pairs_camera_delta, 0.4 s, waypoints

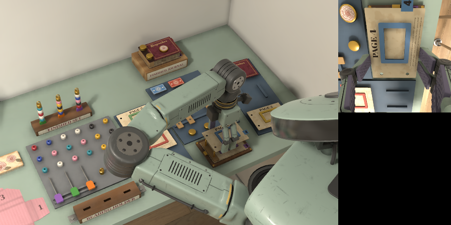R 149 68 1647, -2 67 75, 47 67 -58, 80. Base. Camera 1328, 2 -67 -74

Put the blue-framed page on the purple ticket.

position x=-2 y=+4 z=+0 rotation rx=-0.4 ry=-0.2 rz=-0.1 grip=-4 | base forward=+0 left=-1 turn_left=+0.0
